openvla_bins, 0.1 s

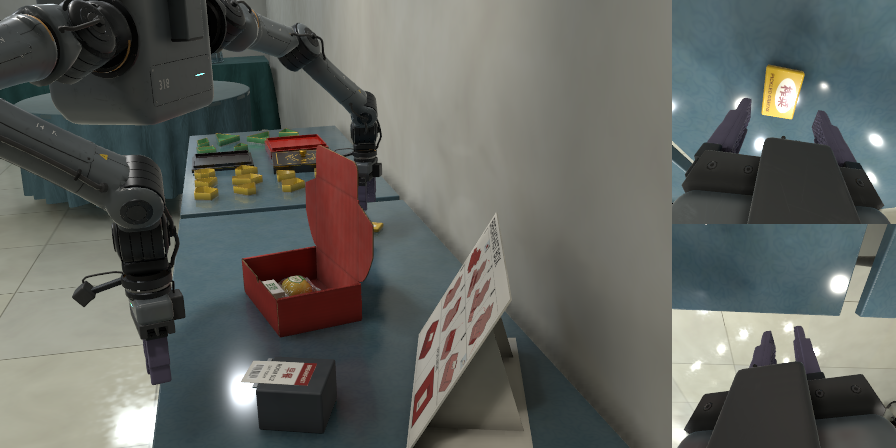R -260 213 1136, 5 95 30, 38 26 -89, 26. L 89 -64 2246, 5 95 30, -32 30 -90, 80. Base. Camera 1479, -4 -95 -30

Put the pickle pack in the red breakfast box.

128 134 130 128 128 128 71 128 134 130 128 128 128 216 128 128 128
